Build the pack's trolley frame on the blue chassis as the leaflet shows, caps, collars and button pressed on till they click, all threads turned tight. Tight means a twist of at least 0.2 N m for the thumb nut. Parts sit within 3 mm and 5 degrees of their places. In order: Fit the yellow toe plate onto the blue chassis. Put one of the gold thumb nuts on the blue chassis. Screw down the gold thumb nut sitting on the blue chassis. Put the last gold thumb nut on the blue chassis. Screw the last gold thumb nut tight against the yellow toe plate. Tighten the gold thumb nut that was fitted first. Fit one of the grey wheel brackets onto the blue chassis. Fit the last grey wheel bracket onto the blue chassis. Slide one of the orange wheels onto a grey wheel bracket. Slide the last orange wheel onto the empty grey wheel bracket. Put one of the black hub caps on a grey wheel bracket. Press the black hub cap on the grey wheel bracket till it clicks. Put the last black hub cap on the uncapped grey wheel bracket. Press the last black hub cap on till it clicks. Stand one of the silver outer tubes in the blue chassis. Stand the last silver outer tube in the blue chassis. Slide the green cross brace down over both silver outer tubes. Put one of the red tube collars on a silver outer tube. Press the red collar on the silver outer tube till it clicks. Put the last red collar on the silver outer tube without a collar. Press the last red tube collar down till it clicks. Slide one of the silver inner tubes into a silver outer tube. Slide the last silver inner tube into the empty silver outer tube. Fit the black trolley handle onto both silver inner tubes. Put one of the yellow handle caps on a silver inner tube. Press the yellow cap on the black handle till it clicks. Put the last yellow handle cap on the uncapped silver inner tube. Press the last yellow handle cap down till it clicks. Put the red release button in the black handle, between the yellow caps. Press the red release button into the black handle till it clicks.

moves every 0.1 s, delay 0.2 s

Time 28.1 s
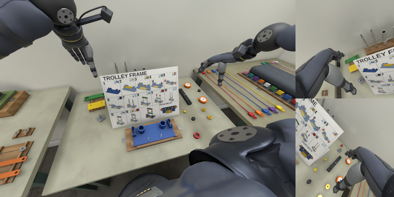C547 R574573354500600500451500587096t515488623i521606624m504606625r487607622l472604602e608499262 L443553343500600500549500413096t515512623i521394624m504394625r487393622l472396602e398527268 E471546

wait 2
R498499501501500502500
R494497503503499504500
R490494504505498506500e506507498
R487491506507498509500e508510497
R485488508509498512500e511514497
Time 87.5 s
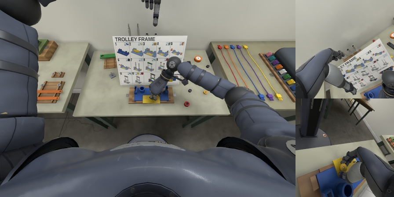C563 R513642325500600500418500443019t515530624i524564625m507565625r490540562l479539556e592593297 L505547360500600500500500400096t515512623i521394624m504394625r487393622l472396602e429522316 E500563

R500500500500551500500t502520493l500500498
R500499500500550500500t503521493i499490497m500490496r499501498e513514471
R500499500500550500500r499501498l500501498e501525469
R500500500500551500500
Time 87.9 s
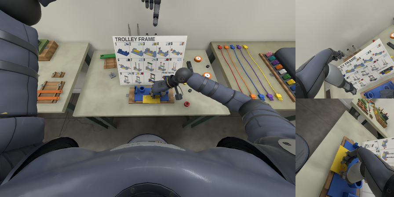C563 R513643325501600500400501507018t515531623i524563625m506564624r491540559l479539553e604596284 L505547360500600500500500400096t515512623i521394624m504394625r487393622l472396602e429522316 E500563

R500500500500551500500t502519493i498491497r500501499
R500499501501544500500t501509498i499496499m500496499l500500501
R500499501501533499500t500499500i500501500m500501500r500500501l500499501
R500500501500519499500t500498500i500502500m500502500
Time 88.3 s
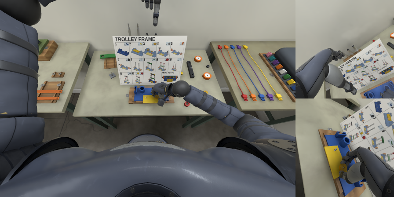C563 R513642325499600500438500578018t515531624i524563625m507564624r490541557l479540552e601607272 L505547360500600500500500400096t515512623i521394624m504394625r487393622l472396602e429522316 E500563

Rt500498500i500503500m500503500
R500500500t500498500i500504500m500503500
Ri500502500m500502500
Ri500501500
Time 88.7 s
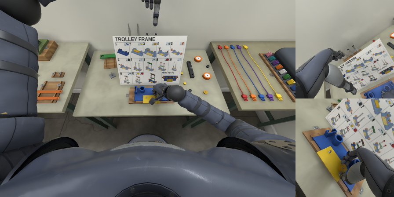C563 R513642325500600500458500591024t515527624i524566625m507567625r490541558l478539553e595614269 L505547360500600500500500400096t515512623i521394624m504394625r487393622l472396602e429522316 E500563

R499500500500493500500t500498500i500501500r500500502l501500502
R499500500500484500500m500501500r500498503l501499502
R500501500500470500500i500502500r500500505l500500505
R501501499499456500500r500500504
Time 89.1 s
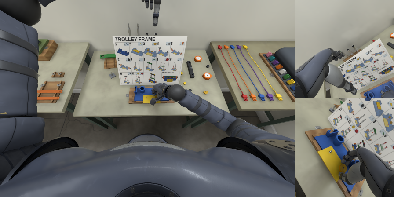C563 R513642325500600500452500587027t515526624i524568625m507568625r490540559l479539554e596613269 L505547360500600500500500400096t515512623i521394624m504394625r487393622l472396602e429522316 E500563

R501500500500449500500t500499500r500501503l500500502
R501499501500448500500r500500502l501500502
R500499501499448501500r500500502e497480528
R500499501499448501500r500500502
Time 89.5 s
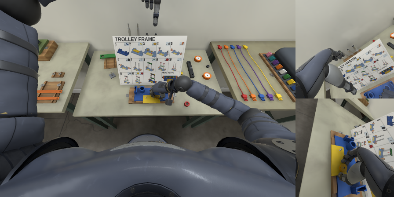C563 R513643325501600501408501540030t514525624i524569625m507569625r490540564l478539558e604602277 L505547360500600500500500400096t515512623i521394624m504394625r487393622l472396602e429522316 E500563

R499499500500447501500l500500501
R499499500500447501500t501501501m500499501
R499500500499447500500t501504501i499497501m500496501
R500500499500448500500
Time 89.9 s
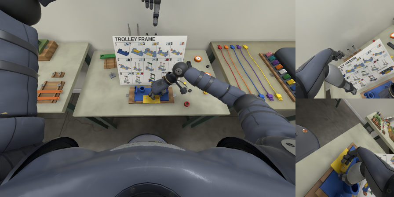C563 R513642325500600501407500464030t514524624i524569625m507569625r490540566l479539559e600595289 L505547360500600500500500400096t515512623i521394624m504394625r487393622l472396602e429522316 E500563

R500499500500456500500t500506500i500496501m500495500
R500499500500468500500t500503499i500499499m500498499
R500500500500489499500t500509497i500496498m499496498r500500499l500500499
R500500499500510499500t501514496i499494498m499494497r500500497l501500497
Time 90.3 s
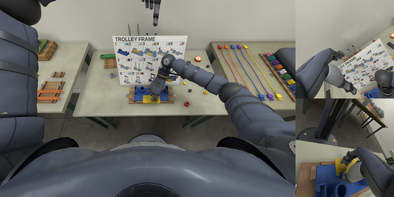C563 R513642325499600500452500412022t515528625i524566626m507565626r490540566l479539560e586592301 L505547360500600500500500400096t515512623i521394624m504394625r487393622l472396602e429522315 E500563

R500500499500529500500t501517495i499493498m499492497
R501500500500544500500i499493498r500500497
R501500500500551500500t502518494i499492498m500492497r500500497l501500497
R500500500500552500500t503520493i498490497m500491496e535505470
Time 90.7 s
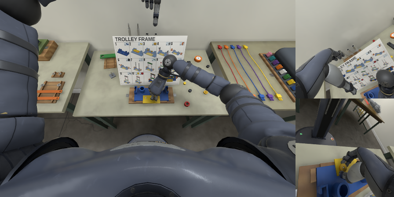C563 R513642325500600500433500426019t515531624i524565625m506564625r490540563l479539557e587593300 L505547360500600500500500400096t515512623i521394624m504394625r487393622l472396602e429522315 E500563

R500500500500553500500t503522492i498489497m500489496r500500497
R500500500501553500500m500490496r500500497l500500498
R500499500501552500500t503520493
R500500499500550500500t503522492r500501498l500501498
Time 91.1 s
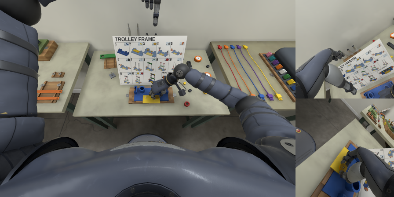C563 R513642325501600500400501495018t515531624i524565625m506563625r491540560l480539554e601595287 L505547360500600500500500400096t515512623i521394624m504394625r487393622l472396602e429522316 E500563

R499500500500550500500t503521492e494525475
R499500500500552500500t503519493i498490497m500491496
R500499500500546500500t501509498i499495499m500496499
R500499500501534500500t500500501i500501500m500501500r500499501l500499501
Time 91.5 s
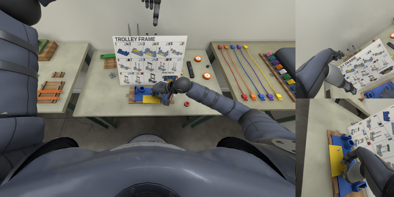C563 R513642325500600500424500565018t515531624i524565625m506563625r491541558l479540552e605602276 L505547360500600500500500400096t515512623i521394624m504394625r487393622l472396602e429522316 E500563

R500500501500514499500t500499500i500502500m500502500
R500500500500493499500t500498500i500503500m500503500
R500500500500473499500t501497499i500504500m500504500
R500501500500457500500i500503500m500503500
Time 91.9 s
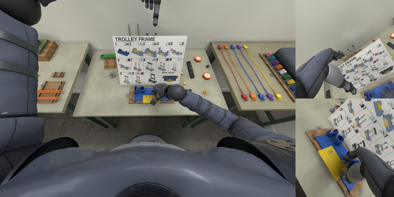C563 R513642325500600500452500588022t514529625i524566625m506565625r491540559l479539553e597611270 L505547360500600500500500400096t515512623i521394624m504394625r487393622l472396602e429522316 E500563

R501501501499450500500t500497500i500501500
R501500501499449500500t500498500m500501500r500500502l500500502
R500499501500450501500t500498500m500501500r499501505l500501504
R499499500500450501500
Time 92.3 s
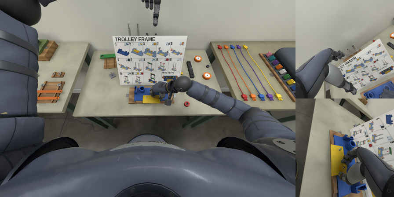C563 R513643325501600500410501543028t514526624i524569625m506568625r491540559l479539553e605601277 L505547360500600500500500400096t515512623i521394624m504394625r487393622l472396602e429522316 E500563

R499499500499449501500i500501500l500500503
R500499500499448500500r500500502
R500500500500448500500t501504500i500496500m500496500r500500503l500500502
R499500500500448500500i500496500
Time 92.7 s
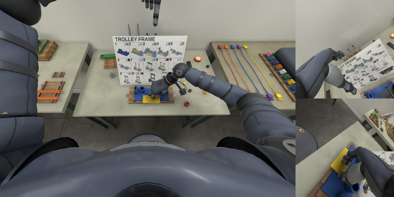C563 R513642325500600500405500469030t514524624i524569625m506569625r490540563l478539557e602593289 L505547360500600500500500400096t515512623i521394624m504394625r487393622l472396602e429522316 E500563

R499499499499453500500i500496500m500496500
R500499500499464500500t500503500i500496500m500496500
R500500500500482500500t500501500i499500500m501500500
R500500500500503499500t500509498i499497499m500497499r500500498l501500499
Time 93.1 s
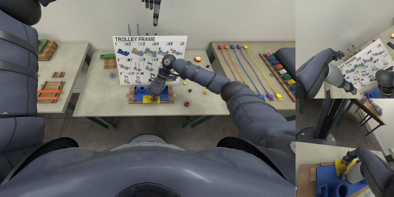C563 R513642325499600500449500414023t516527624i524565625m506565625r490540566l478539559e587590301 L505547360500600500500500400096t515512623i521394624m504394625r487393622l472396602e429522315 E500563

R501500500500523499500t501517495i499493498m500494497r500500497l501500497
R501501499500540500500t502521493i499491497m499491496
R500500499501550500500t503520493i499490497m499490496r500500497
R500500499500553500500t504521493r500500497l501500498
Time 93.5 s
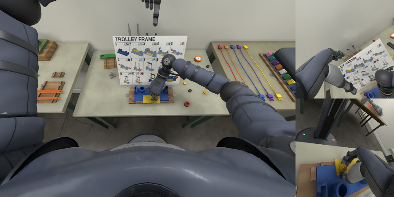C563 R513642325500600500444500417020t514529624i523564625m506564625r490540565l479539558e587591302 L505547360500600500500500400096t515512623i521394624m504394625r487393622l472396602e429522315 E500563

R500500500500552500500t504522493i498488497m500489496l501501498
R500500500500551500500r500500497l500501498
R500500499501551500500l500500498e518512470
R500500499501550500500r500501497l500500498e507522468
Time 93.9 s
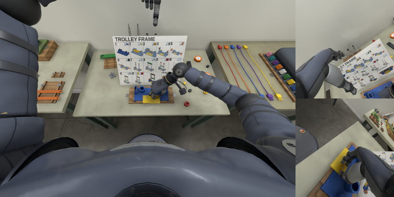C563 R513642325501600500402501478018t515531623i524564625m506563624r490540561l479540555e601594289 L505547360500600500500500400096t515512623i521394624m504394625r487393622l472396602e429522316 E500563

R500500500500550501500t503520493i499489496m499491496l500501498
R500501500500551500500t503519494m499491497r500501498l500501498
R500500500501549500500t502512496i499493498m500494498l500500499
R499500500501539500500t500503500i499499500m501499500r500500501l500499501
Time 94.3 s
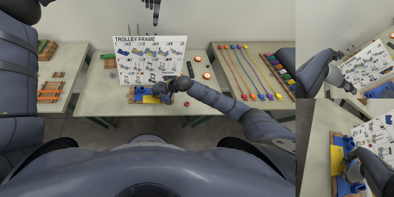C563 R513642325500600499419500559018t515530624i524564625m506563624r490541558l479541552e605601277 L505547360500600500500500400096t515512623i521394624m504394625r487393622l472396602e429522316 E500563

R500500501500523499500t500499500i499501500m501501500r500499501
R500500500500501499500t500498500i500503500m500503500
R500501500500481499500t500498499i500504500m500504499
R500501500500463499500t500497499i500504500
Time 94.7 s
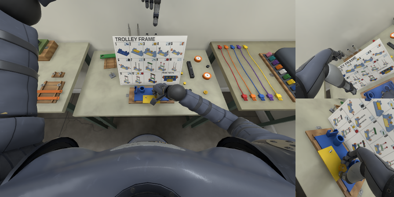C563 R513642325500600500454500589022t515528624i523565625m507564625r490541558l478540553e597612270 L505547360500600500500500400096t515512623i521394624m504394625r487393622l472396602e429522316 E500563

R500500500500452500500t500498500
R500499500499449501500t500498501m500502501r500500503l500500502
R500499501499449501500m500502501r500500504l500500503e503476526
R500499501500449501500r500499504
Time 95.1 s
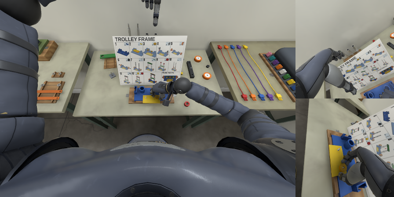C563 R513642325501600500413501550028t515525624i523569625m507568624r490540558l478540553e604603276 L505547360500600500500500400096t515512623i521394624m504394625r487393622l472396602e429522316 E500563

R499499500500448501500r500500502
R500500500499447500500r500500502l500500502
R499500500499447500500t500506500i500496500m500496500r500501503l501499504
R499499500500447500500
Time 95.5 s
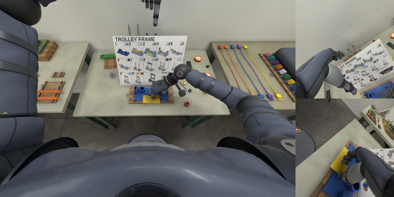C563 R513643325500600501403501475030t515524625i523569625m507569625r490540563l478540556e602595288 L505547360500600500500500400096t515512623i521394624m504394625r487393622l472396602e429522316 E500563

R499499500500450500500i500496500m500496500
R500499500499461500500t500501499i501500500m499500500
R500500500499474500500t501510497i500496499m500496499r500500499l500500499
R500500499500487500500t501520493i499492497m500492496r500500497l500500497
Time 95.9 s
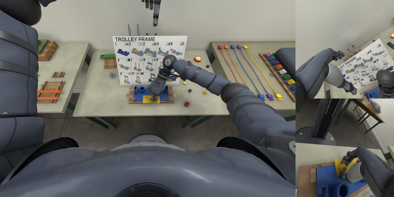C563 R513642325500600501440500420022t515529625i523566625m507566625r490541566l479539559e588592300 L505548360500600500500500400096t515512623i521394624m504394625r487393622l472396602e429522316 E500563

Rt502525491i498489496m500489495l501500497
Rt501519494i499492498m499491497r500500497
Rt500515496i499494499m499493498r500500497l501501498
Rt500515495l500500498
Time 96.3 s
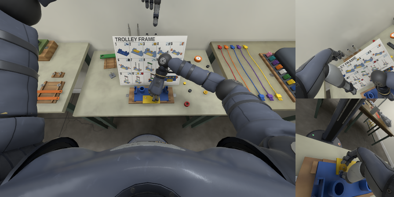C563 R513643325500600500461500408018t516531624i523564624m506565624r491540563l479539557e582590304 L505547360500600500500500400096t515512623i521394624m504394625r487393622l472396602e429522315 E500563

Rt500518494i499493498m500492497r499500497l500500498
R499500500500506500500t501521492i499491497m500491496r499500497l500500498
R499500500500515500500t500518494i499493498m500492497l500501498
R500500500500528500500t500516495i499494498m500493497r500501497l500501498
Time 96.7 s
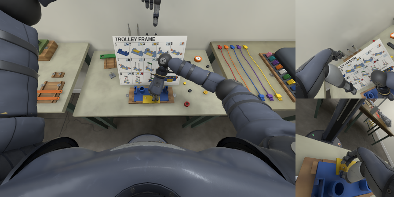C563 R513642325500600500460500408018t516531624i523564625m506565625r490540560l479539554e582590304 L505547360500600500500500400096t515512623i521394624m504394625r487393622l472396602e429522315 E500563

R500500500501542500500t500519494i499493498m500491497l500501498
R500500500501551500500t500516495i499494498m500492497
R499500500500553500500t500515495m500493497r500501499l500501499e536505471
R499500500500552500500r500502499
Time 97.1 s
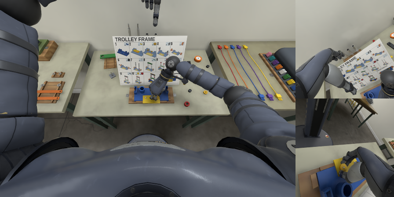C563 R513643325500600500421501438018t515531624i524564625m506565625r490541557l478541552e591593298 L505547360500600500500500400096t515512623i521394624m504394625r487393622l472396602e429522316 E500563

R500500500500550500500
R499500501500550501500t501517494m499492497e515513470
R499500501500550501500t501516495e502525467
R500500501500551500500t502518494i499493498
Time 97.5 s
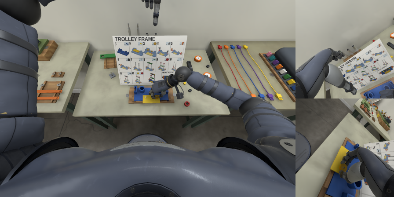C563 R513642325501600500400501501018t515531624i524564625m506565625r490543556l478542551e604595285 L505547360500600500500500400096t515512623i521394624m504394625r487393622l472396602e429522316 E500563

R500500501500552499500t502521493i499492498m500490497
R500500502500547499500t501512497i499496499m500494498
R500499502501536500500t500501500i499500500m500499500
R501500502501519499500t500499500i500502500m500502500
